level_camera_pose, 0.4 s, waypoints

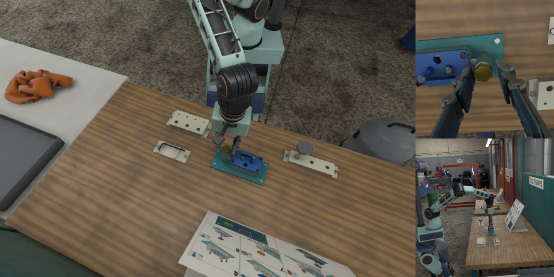R 64 581 321, 0 100 0, -98 0 20, 35. Base. Camera 681, 1 85 52, 100 -1 0
R516645330500600500402500520035 B500500500

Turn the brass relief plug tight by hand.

R516645330500600500401500514013
